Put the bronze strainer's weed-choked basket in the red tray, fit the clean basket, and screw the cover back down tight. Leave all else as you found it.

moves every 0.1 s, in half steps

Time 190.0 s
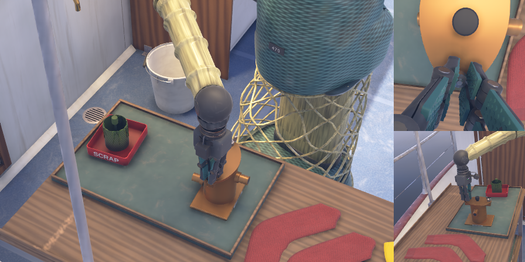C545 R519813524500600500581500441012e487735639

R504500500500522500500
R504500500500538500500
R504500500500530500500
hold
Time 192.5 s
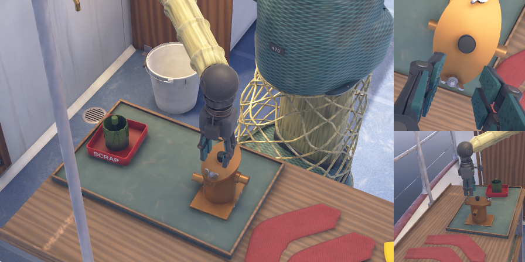C545 R523802532500600500595500469045e483729646

R540492589500406500500
R540504585500406500500
R532522569500418500500
R523532550502436500500
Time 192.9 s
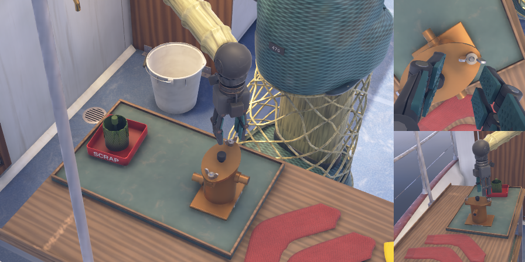C545 R530801548499600499596501529045e473729655

R512522525502462500500
R505508508
hold
hold
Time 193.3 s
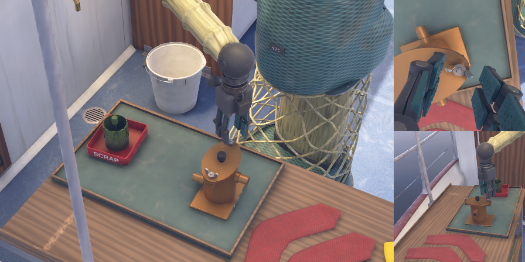C545 R533805553500600500586501550045e470731656

R500530500502504500500
R500556500500506500500
R500548498
R500518500500502500500
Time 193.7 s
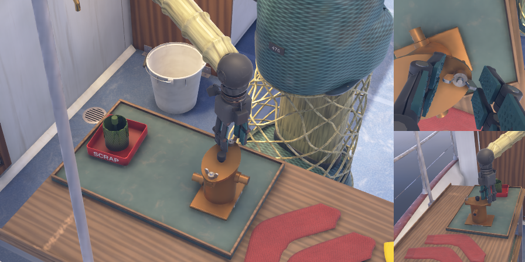C545 R532813553500600500588500548045e470734655

R502502502
hold
R500502500500500500460
R500500500500500500460
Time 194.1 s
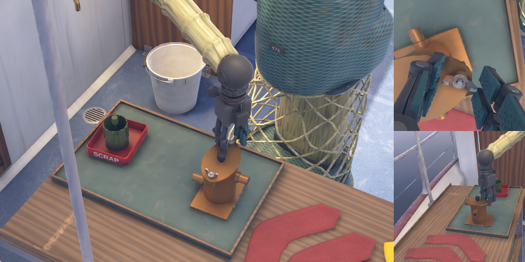C545 R533814553500600500588500548045e470735655

R500498500500500500460
R502500500500500500466
R500500500
hold
hold
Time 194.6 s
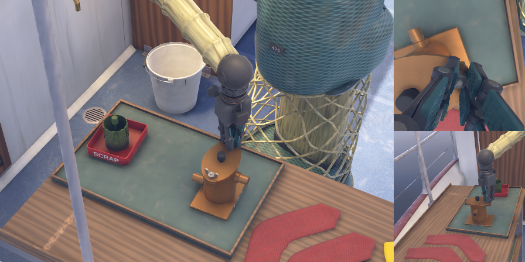C545 R533813553500600500588500548013e470734655

hold
R500500500500530500500
R502500500500562498500
R502500500500576500500
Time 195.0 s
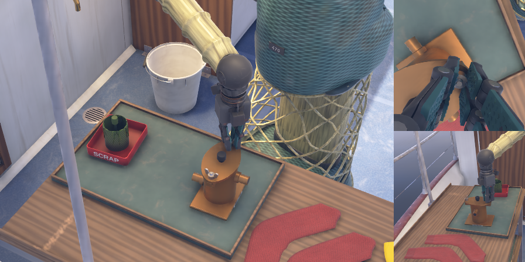C545 R533814553500600500598500521013e471732655

R502500500502578500500
R502498500502578500500
R502498500500572500500
R502498500500546500500
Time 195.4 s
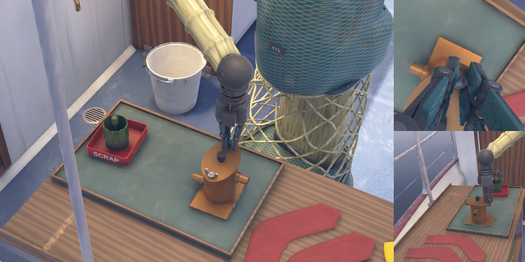C545 R532814553500600500595500470012e476725656

hold
R502498500500508500500
hold
hold
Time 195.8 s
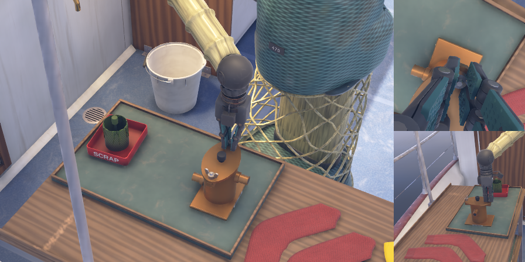C545 R532814553500600500594500467012e477724656

R502498500500488500500
R502498500500474500500
R502498500498480500500
hold
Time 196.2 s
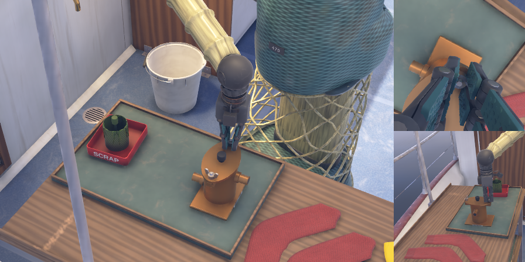C545 R532814553500600500597501477012e476726656

hold
R502498500500494498533
hold
hold
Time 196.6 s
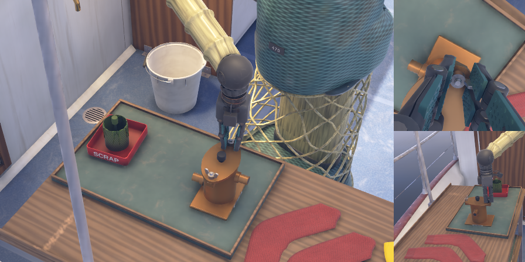C545 R533813553500600500598500479036e476726656

hold
hold
hold
hold
hold
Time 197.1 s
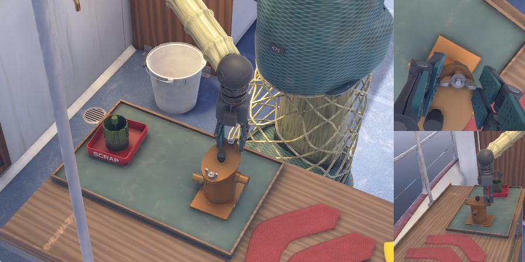C545 R533813553500600500598500479045e475726656

R500474500
R500448502496500502540
R501432514478500504540
R502430528460500506540
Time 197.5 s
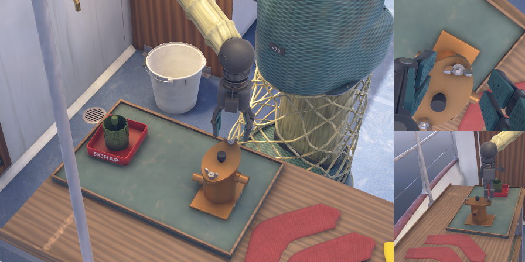C545 R533803555498599489598499479079e475721661

R504426544448502507540
R507428552444500507526
R511430557444500507500
R509432561444500507500
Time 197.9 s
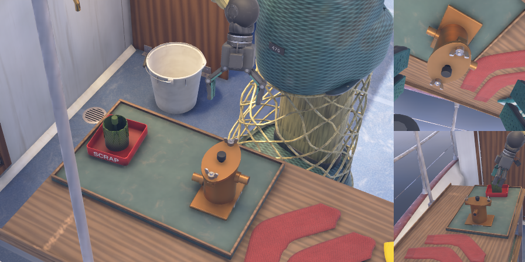C545 R534787566494586450598496480112e472706688

R508436564444500507500
R510442565446500507500
R509464555454500506500
R508486543466500505500
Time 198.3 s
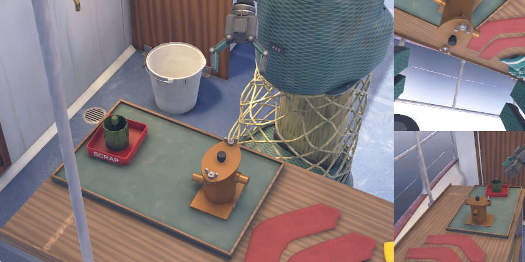C545 R536777580491562422598493483112e475697713

R502498522482500502500
R500500504494500501500
hold
hold
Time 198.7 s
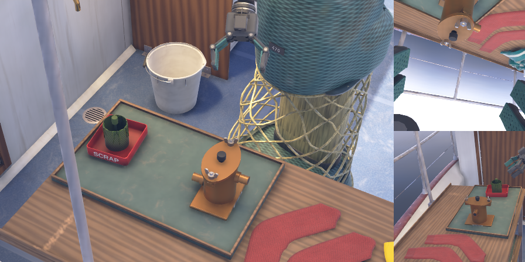C545 R536777581490557419598493483112e473697717

hold
hold
hold
hold
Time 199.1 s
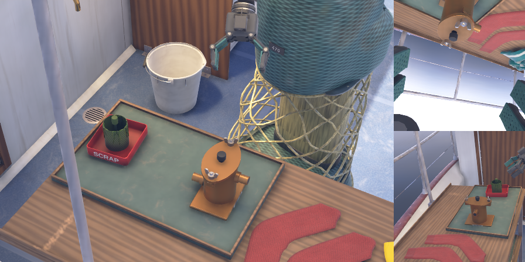C545 R536777581490558419598493483112e473697716

hold
hold
hold
hold
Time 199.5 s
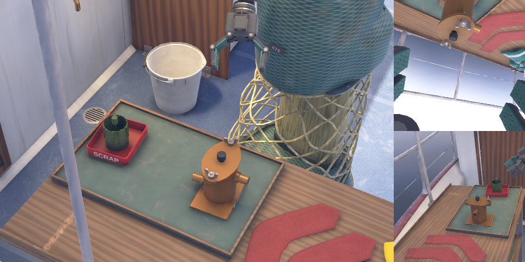C545 R536777581490558419598493483112e473697716

done
